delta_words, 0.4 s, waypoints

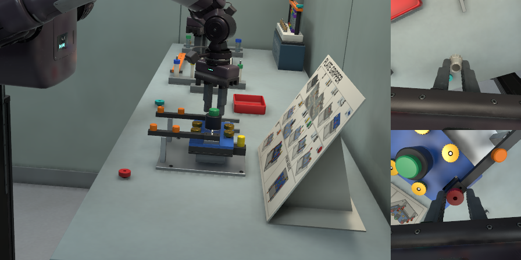R 75 421 1444, 0 100 0, -72 0 69, 33. L 35 342 1729, 0 100 0, -48 0 -88, 17. Base. Camera 525, 2 32 95, 100 -6 0

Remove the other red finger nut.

R down 1 cw 51 L right 0 close 17 B501500500
